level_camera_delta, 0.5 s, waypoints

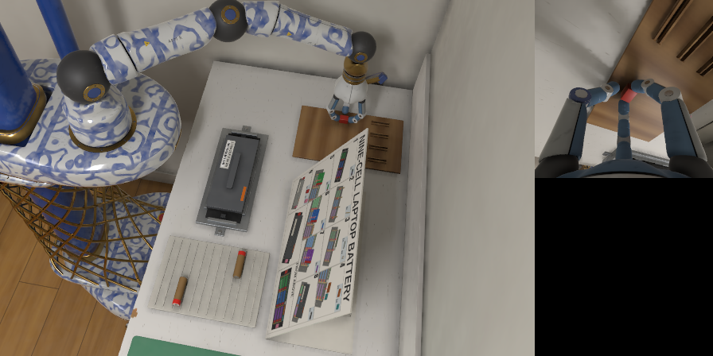R 238 1187 958, -1 100 -1, -17 -1 -98, 24, tips 0 -16 147, 18 10 147, -19 11 147. Base. Camera 1213, 2 85 53, 100 -2 0

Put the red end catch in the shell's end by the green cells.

R500500500500500500492t500511500i500500500m501500499 B500500500
